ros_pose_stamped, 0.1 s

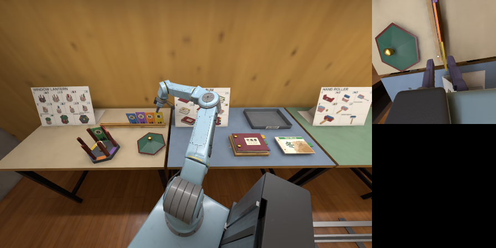R 534 -403 170, 36 22 -91, 52 -85 0, 24. Camera -18 114 738, 37 -62 -69, -86 -52 0
pose: {position: {x: 0.5343, y: -0.4033, z: 0.1703}, orientation: {x: -0.940, y: -0.264, z: -0.207, w: 0.059}}
gripper: {position: 0.0240}

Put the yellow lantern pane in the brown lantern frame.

pose: {position: {x: 0.5389, y: -0.4092, z: 0.1563}, orientation: {x: -0.941, y: -0.262, z: -0.208, w: 0.057}}
